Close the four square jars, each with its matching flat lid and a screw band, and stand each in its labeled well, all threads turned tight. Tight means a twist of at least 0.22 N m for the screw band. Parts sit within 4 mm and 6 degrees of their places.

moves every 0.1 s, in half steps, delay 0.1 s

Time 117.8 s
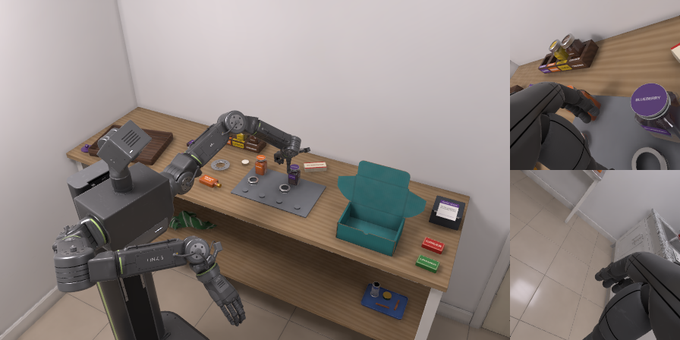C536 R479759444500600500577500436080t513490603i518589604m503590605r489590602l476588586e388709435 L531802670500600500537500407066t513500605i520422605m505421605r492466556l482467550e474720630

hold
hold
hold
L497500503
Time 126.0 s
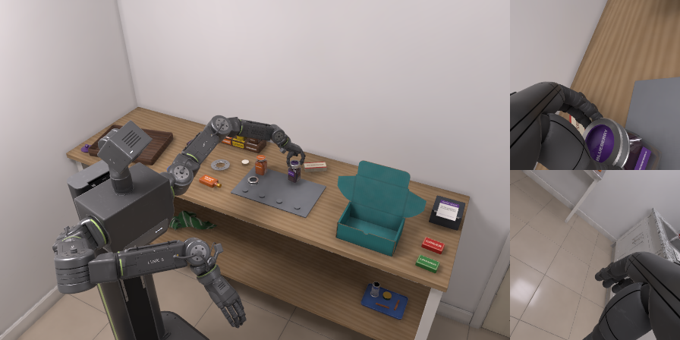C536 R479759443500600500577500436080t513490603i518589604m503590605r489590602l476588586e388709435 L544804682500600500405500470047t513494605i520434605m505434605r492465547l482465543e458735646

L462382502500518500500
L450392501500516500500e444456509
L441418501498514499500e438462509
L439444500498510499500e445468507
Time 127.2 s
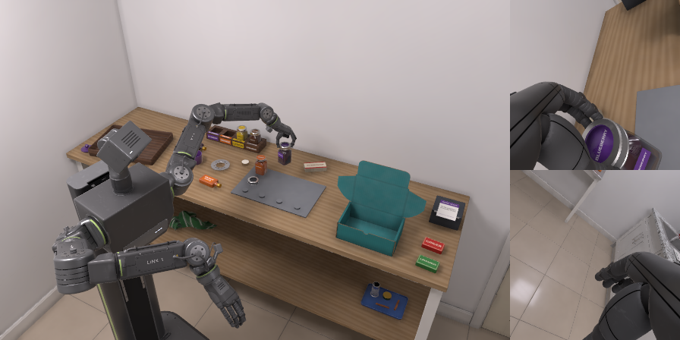C536 R479759443500600500577500436080t513490603i518589604m503590605r489590602l476588586e388709435 L532780682500600500401500483047t512493605i520434605m505433605r492464547l482464543e443725648

hold
hold
Lt502484499 B498501502
B491506507
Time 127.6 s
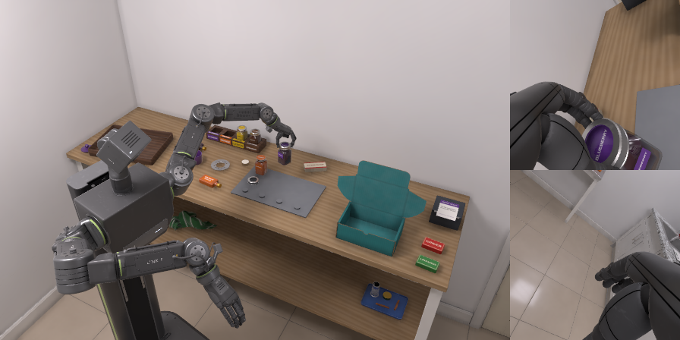C536 R479759443500600500577500436080t513490603i518589604m503590605r489590602l476588586e388709435 L532780682500600500401500483047t512493605i520434605m505433605r492464547l482464543e443725648

B481512515
B470519523
B460524530
B452528536
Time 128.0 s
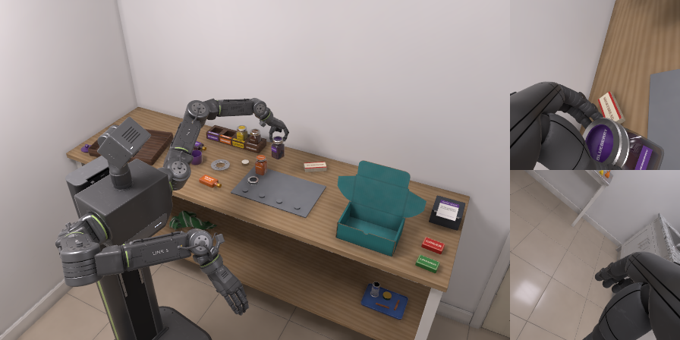C536 R481759457500600500580501440080t513490603i518589604m503590605r489590602l476588586e389709443 L522780699500600500402500478047t513493605i520434605m505433606r492464547l482464543e436725658

B447531540
B443534543
B441535545
B441535545
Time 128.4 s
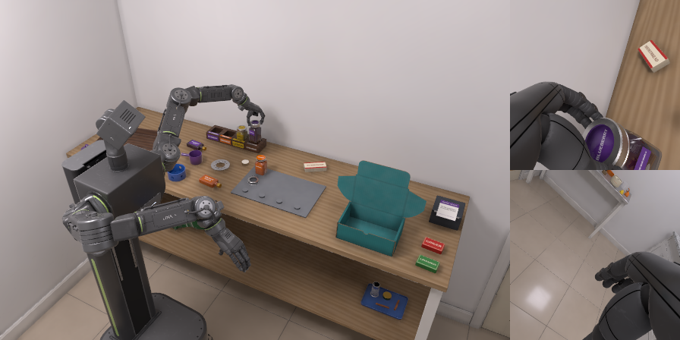C536 R481759490500600500586500448080t513490603i518589604m503590605r489590602l476588586e392709468 L498780734500600500405500468047t513493605i520434605m505433606r492464547l482464543e414725687

B443533543
B447531540
B454527536
B462523530
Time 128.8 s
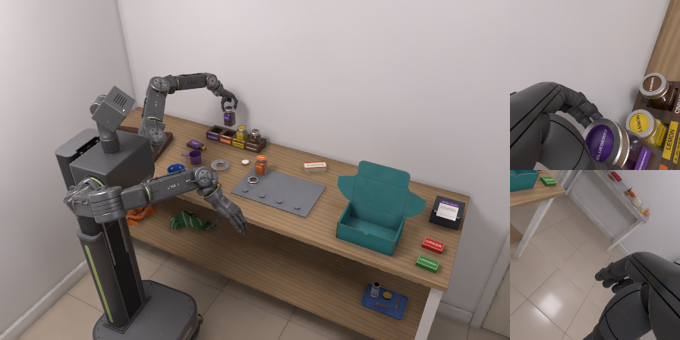C536 R477759533500600500592500460080t513490603i518589604m503590605r489590602l476588586e392709496 L460781778500600499410500456047t513493605i520434605m505433606r492464547l482464543e387725716

B471518522
B481512514
B492505507
hold
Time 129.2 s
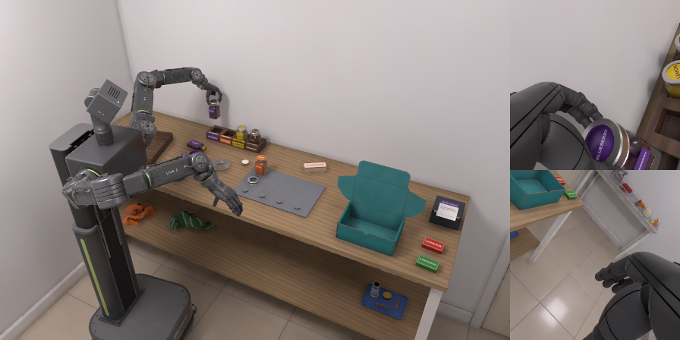C536 R473758550500600500594500466080t513490603i518589604m503590605r489590602l476588586e390709511 L442780793500600499413500451047t513493605i520434605m505433606r492464547l482464543e370724730

hold
hold
hold
hold
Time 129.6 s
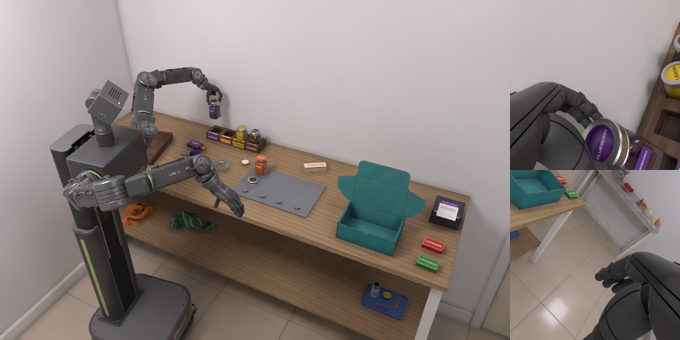C536 R474759549500600500594501466080t513490603i518589604m503590605r489590602l476588586e391709511 L443780792500600500413500451047t513493605i520434605m505433606r492464547l482464543e370725731

hold
hold
hold
hold
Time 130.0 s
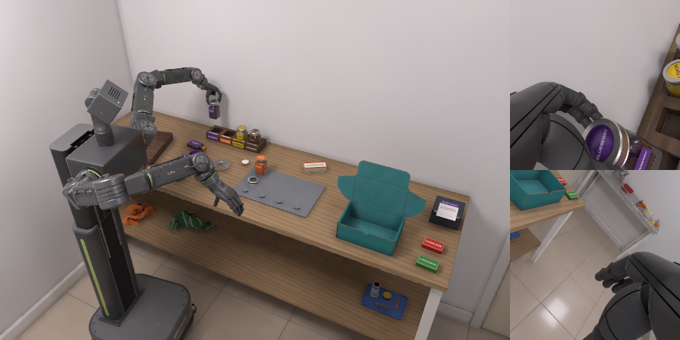C536 R474759550500600500594500466080t513490603i518589604m503590605r489590602l476588586e391709512 L442780793500600500413500450047t513493605i520434605m505433606r492464547l482464543e370725731

L496496498
hold
hold
hold
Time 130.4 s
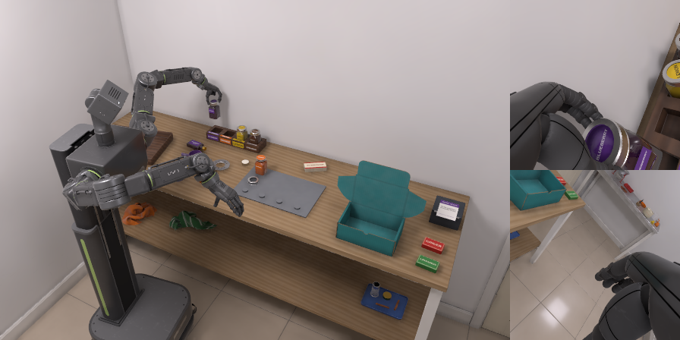C536 R474759550500600500594500466080t513490603i518589604m503590605r489590602l476588586e391709512 L442780793500600500413500450047t513493605i520434605m505433606r492464547l482464543e370725731

hold
L499510497
L499530497
L502556496
